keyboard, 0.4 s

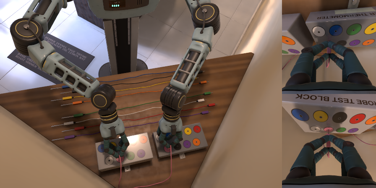R -44 774 125, 21 71 -67, 95 1 31, 0, tips 19 -4 131, 19 5 133, -19 6 131, -19 -10 131. L 151 816 171, 6 88 -47, 99 1 13, 0, tips 19 3 130, 19 -7 131, -19 -7 131, -19 9 130. Base. Camera 906, 5 91 42, 100 -5 0

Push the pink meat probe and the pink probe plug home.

R> f15 s2 L> f11 s1
